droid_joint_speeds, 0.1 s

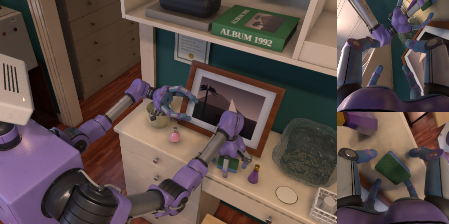R joints 44 6 62 45 -125 -65, 739 -337 888, 10 -6 -99, -26 96 -9, 119, tips 0 -70 179, 70 0 179, 0 69 179, -70 0 179. L joints 41 -10 63 106 -95 -45, 728 -106 1116, 12 -99 -3, -2 3 -100, 100, tips 0 60 179, 59 0 179, 0 -59 179, -59 0 179. Camera -156 -621 1937, 63 45 -64, 59 -81 1

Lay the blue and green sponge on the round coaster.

[0.00, 0.00, 0.00, 0.00, 0.00, 0.00, 0.39, 0.000, 0.000, 0.000, 0.000, 0.000, 0.000, 0.000, 0.000, 0.000, 0.000, 0.000, 0.000, 0.00, 0.00, 0.00, 0.00, 0.00, 0.00, 0.49, 0.000, 0.000, 0.000, 0.000, 0.000, 0.000, 0.000, 0.000, 0.000, 0.000, 0.000, 0.000]
